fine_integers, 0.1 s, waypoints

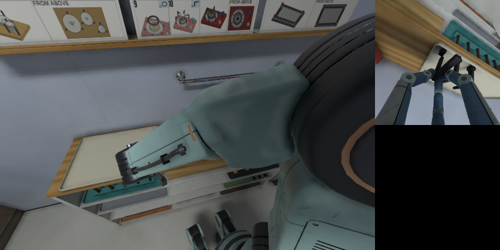R 377 210 95, 54 -9 -84, 16 99 0, 4, tips 0 -12 147, 6 6 144, -6 6 144. Base. Head -23 45. Camera 58 179 584, 65 -27 -71, -39 -92 0
37727,21020,9546,2054,25603,-650,366,0,-1242,14650,557,606,14380,-622,628,14353,0,0,0,-3953,7843

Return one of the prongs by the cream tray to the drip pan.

39206,19112,11047,2064,25627,-617,0,0,433,13717,-742,-476,13385,611,-368,13469,-2,-34,0,-3935,7838
